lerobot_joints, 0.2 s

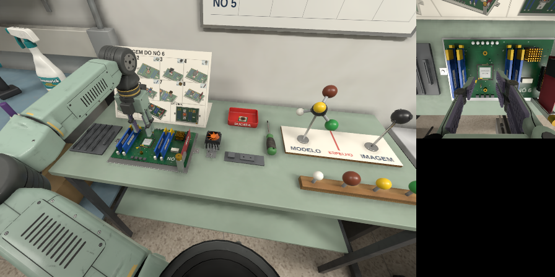R joints -81 99 82 89 81 98 -9, 675 319 88, 0 0 -100, -2 -100 0, 43. Torso joints 599. Base. Head 9 46. Camera 236 12 530, 69 10 -72, 15 -99 0
{"j1.pos": -80.7, "j2.pos": 99.1, "j3.pos": 82.1, "j4.pos": 89.2, "j5.pos": 81.0, "j6.pos": 97.8, "j7.pos": -8.8, "grip.pos": 36, "t1.pos": 598.7, "forward.pos": 0.0, "left.pos": 0.0, "turn_left.pos": 0.0, "pan.pos": 8.7, "tilt.pos": 45.8}

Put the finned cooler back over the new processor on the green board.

{"j1.pos": -81.2, "j2.pos": 101.1, "j3.pos": 78.9, "j4.pos": 91.3, "j5.pos": 78.9, "j6.pos": 98.0, "j7.pos": -11.7, "grip.pos": 60, "t1.pos": 598.7, "forward.pos": 0.0, "left.pos": 0.2, "turn_left.pos": 0.0, "pan.pos": 8.6, "tilt.pos": 45.8}
